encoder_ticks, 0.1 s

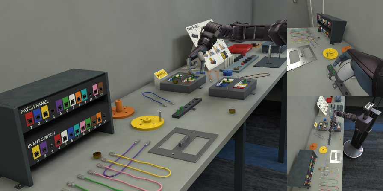R joints 50 81 -41 125 73 -60 70, 463 -247 176, 10 48 -87, 97 -26 -3, 14, tips 13 21 104, 13 57 105, 5 37 62, -9 34 55, -18 33 50. Torso joints 642. Base. Camera 1034 951 529, -26 -91 -32, -95 29 -8
2619,2966,1585,3467,2874,1361,2842,14,13,21,104,13,57,105,5,37,62,-9,34,55,-18,33,50,642,0,0,2048

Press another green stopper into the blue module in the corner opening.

2620,2965,1585,3467,2874,1360,2842,13,13,21,104,13,57,105,5,37,62,-9,34,55,-18,33,50,642,-45,-37,2047
